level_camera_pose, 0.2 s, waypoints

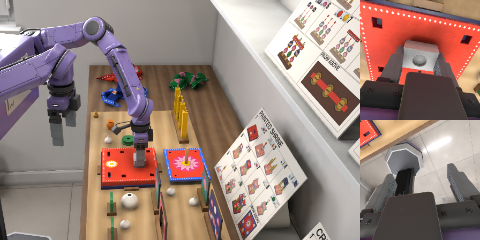R -281 672 1079, 0 100 0, -12 0 -99, 94. L -90 947 1367, 0 100 0, 15 0 -99, 55. Base. Camera 1012, 3 50 87, 100 -6 0
R430668520500600500488500401094 L477737592500600500515500401055 B500500500

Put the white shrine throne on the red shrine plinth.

L478739592500600500515500401045
